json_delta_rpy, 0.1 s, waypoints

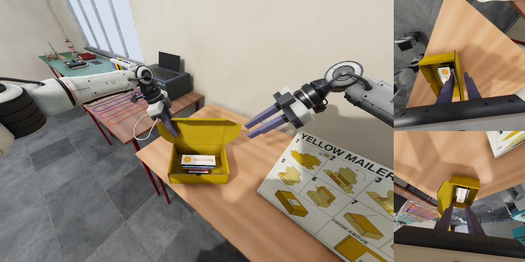R 516 -176 256, 6 65 -76, -100 0 -9, 36. L 592 117 171, -1 -35 -94, 100 3 -3, 30. Base. Camera 154 3 573, 74 3 -67, 4 -100 0

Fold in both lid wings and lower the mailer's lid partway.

{"right": {"position": {"x": 22.7, "y": -21.5, "z": -7.2}, "rotation": {"roll": -12.6, "pitch": 2.3, "yaw": -0.3}}, "left": {"position": {"x": -1.4, "y": 29.6, "z": 6.9}, "rotation": {"roll": 0.1, "pitch": 0.3, "yaw": 0.2}}}
